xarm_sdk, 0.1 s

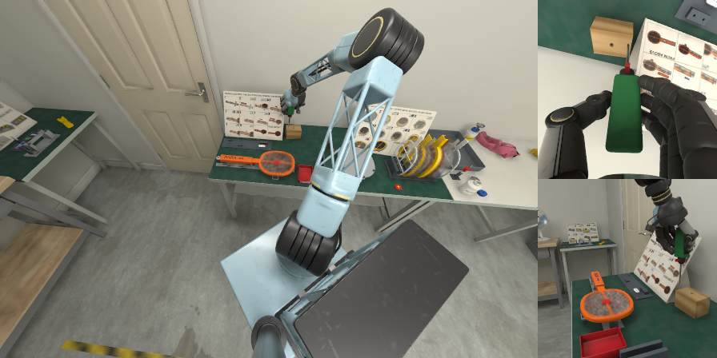R 756 -500 252, 47 -23 -85, 43 90 0, 36, tips 0 -32 175, 30 24 178, 0 27 178, -30 22 178. Camera 0 162 912, 47 -31 -82, -55 -83 0
arm.set_servo_cartesian([756.1, -500.2, 251.8, -179.8, 31.3, 154.7])
arm.set_gripper_position(199)
arm.move_thumb(0.0, -32.3, 175.1)
arm.move_index(30.3, 23.5, 178.2)
arm.move_middle(0.0, 26.6, 177.9)
arm.move_ring(-30.3, 21.8, 177.6)

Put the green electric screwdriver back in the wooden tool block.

arm.set_servo_cartesian([752.7, -537.0, 248.7, -179.6, 32.8, 149.8])
arm.set_gripper_position(116)
arm.move_thumb(0.0, -2.3, 164.0)
arm.move_index(30.3, 7.1, 172.7)
arm.move_middle(0.0, 8.6, 172.0)
arm.move_ring(-30.3, 6.9, 172.3)
